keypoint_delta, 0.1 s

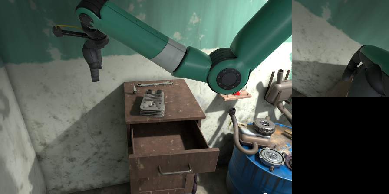R -177 319 696, 0 100 0, -21 0 98, 31, tips 24 21 138, 25 90 136, 8 55 93. Camera 1297, 0 50 86, 100 0 0

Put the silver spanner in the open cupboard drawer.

R524510529498500507502501493t500506495i500498499m500500500
